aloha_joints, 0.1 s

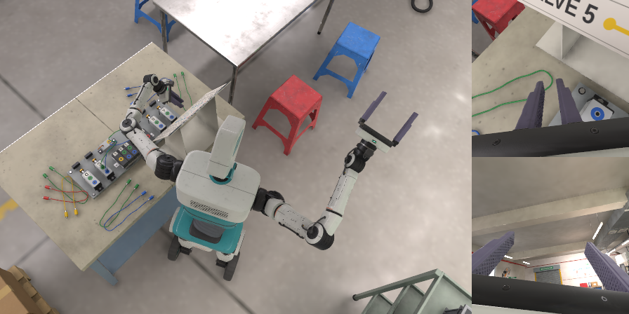R joints 38 144 -17 104 -16 -25 -14, 381 -535 861, 74 -25 63, -13 -96 -23, 128. L joints 58 57 -54 60 105 -78 105, 564 384 82, 21 -53 -82, -93 -36 -1, 22. Torso joints 388. Base. Camera -581 -115 1995, 44 5 -90, 31 -94 10
[1.010, 0.995, -0.937, 1.053, 1.829, -1.359, 1.837, 0.17, 0.668, 2.516, -0.304, 1.810, -0.273, -0.431, -0.242, 1.00, 0.388, 0.000, 0.000, 0.000]

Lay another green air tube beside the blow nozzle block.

[0.974, 0.948, -0.945, 1.035, 1.811, -1.304, 1.831, 0.17, 0.669, 2.516, -0.305, 1.810, -0.273, -0.431, -0.242, 1.00, 0.388, 0.000, 0.000, 0.000]
